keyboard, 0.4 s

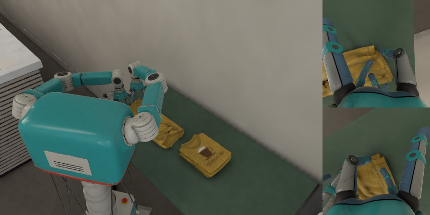R -158 1090 1322, 0 100 0, 90 0 -44, 32, tips 0 -22 123, 94 0 111, 0 23 123, -95 0 110. L -249 1090 1232, 1 100 0, -90 1 43, 29, tips 0 21 123, 96 0 109, 0 -21 123, -96 0 108. Base. Camera 1929, -1 67 74, 100 1 0

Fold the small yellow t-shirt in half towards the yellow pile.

R> d1 f20 s1 L> d2 f20 s1
